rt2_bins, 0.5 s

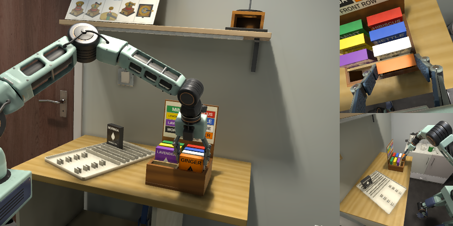R 371 -549 130, 44 -12 -89, -25 -97 0, 88. Base. Camera -654 -468 503, 98 1 -21, 3 -100 8

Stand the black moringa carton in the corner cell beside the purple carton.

0 128 128 135 128 128 128 72 128 128 128
